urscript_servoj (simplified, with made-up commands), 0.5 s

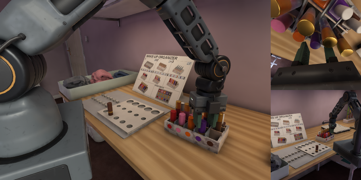R joints 7 46 94 0 40 -75, 553 -58 91, 0 0 -100, 93 -38 0, 38. Torso joints 517. Base. Camera 196 -352 358, 34 88 -33, 93 -38 -5
servoj([0.1178, 0.8048, 1.6325, 0.0038, 0.7011, -1.3067])
rq_move(153)
set_torso([0.517])
set_base([0.000, 0.000, 0.0000])

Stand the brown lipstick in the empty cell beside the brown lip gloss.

servoj([0.0771, 0.6184, 1.7238, 0.0030, 0.7957, -1.2652])
set_base([0.000, 0.000, -0.0001])
